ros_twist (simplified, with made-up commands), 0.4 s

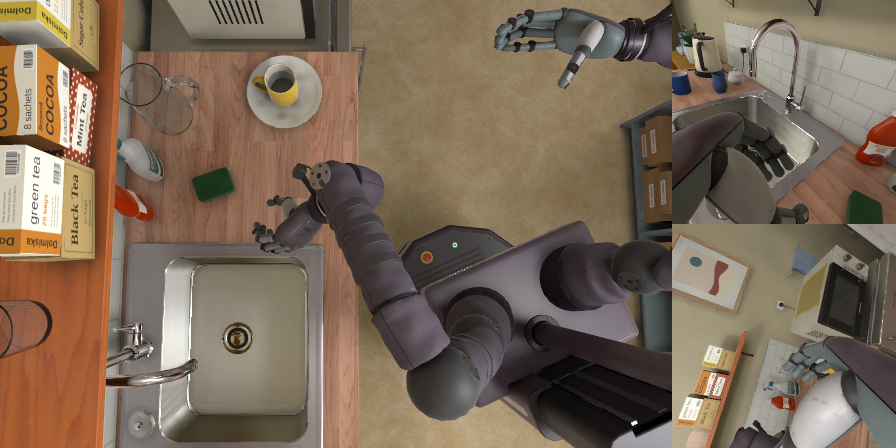R 499 -18 1352, -16 98 12, 92 19 -34, 114, tips 15 -24 137, 21 109 141, 4 109 141, -13 110 136, -28 111 118. L 482 492 1080, 50 43 -76, 66 -75 1, 39, tips 15 -15 140, 21 -69 140, 4 -69 140, -13 -70 136, -28 -73 121. Camera 319 402 2048, 9 -4 -100, -40 -92 0

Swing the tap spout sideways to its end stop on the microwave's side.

right_twist: {linear: {x: 0.000, y: 0.001, z: 0.000}, angular: {x: 0.00, y: 0.00, z: 0.00}}
right_gripper: {position: 0.114}
right_thumb: {thumb_x: 0.000, thumb_y: 0.000, thumb_z: 0.000}
right_index: {index_x: 0.000, index_y: 0.000, index_z: 0.000}
right_middle: {middle_x: 0.000, middle_y: 0.000, middle_z: 0.000}
right_ring: {ring_x: 0.000, ring_y: 0.000, ring_z: 0.000}
right_little: {little_x: 0.000, little_y: 0.000, little_z: 0.000}
left_twist: {linear: {x: -0.202, y: 0.133, z: 0.025}, angular: {x: 0.02, y: 0.00, z: 0.21}}
left_gripper: {position: 0.041}
left_thumb: {thumb_x: 0.002, thumb_y: 0.011, thumb_z: 0.002}
left_index: {index_x: 0.001, index_y: -0.007, index_z: 0.002}
left_middle: {middle_x: 0.000, middle_y: 0.000, middle_z: 0.000}
left_ring: {ring_x: 0.000, ring_y: 0.000, ring_z: 0.000}
left_little: {little_x: 0.000, little_y: 0.000, little_z: 0.000}
